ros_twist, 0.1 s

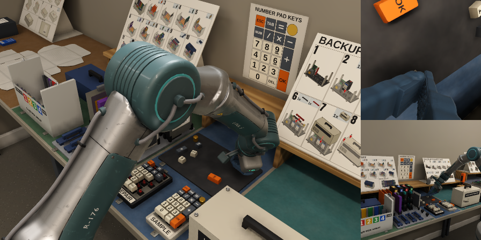R 681 146 27, 28 46 -84, 42 73 54, 0. Base. Camera 72 -344 699, 52 64 -57, 78 -63 0

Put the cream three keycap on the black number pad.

twist: {linear: {x: -0.036, y: 0.041, z: 0.001}, angular: {x: 0.00, y: 0.00, z: 0.00}}
gripper: {position: 0.000}
cmd_vel: {linear: {x: 0.000, y: 0.000}, angular: {z: 0.00}}
